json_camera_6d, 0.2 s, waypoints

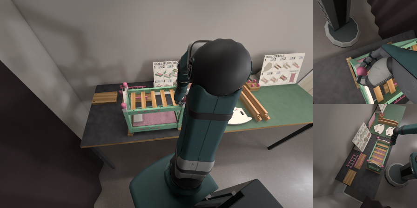R 169 -27 750, 49 25 83, -65 74 17, 23, tips 15 28 124, 21 67 124, 4 66 125. Base. Camera 895, 0 -64 -77
{"arm": {"position": [0.169, -0.027, 0.750], "rotation": [0.574, 0.628, -0.526, -0.654, 0.738, 0.167], "gripper": 0.023, "thumb": [0.015, 0.028, 0.124], "index": [0.021, 0.067, 0.124], "middle": [0.004, 0.066, 0.125]}, "base": [0.000, 0.000, 0.000]}

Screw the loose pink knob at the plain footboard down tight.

{"arm": {"position": [0.168, -0.027, 0.750], "rotation": [0.125, 0.761, -0.637, -0.793, 0.463, 0.397], "gripper": 0.008, "thumb": [0.018, 0.049, 0.117], "index": [0.020, 0.054, 0.121], "middle": [0.004, 0.059, 0.122]}, "base": [0.000, 0.000, 0.000]}
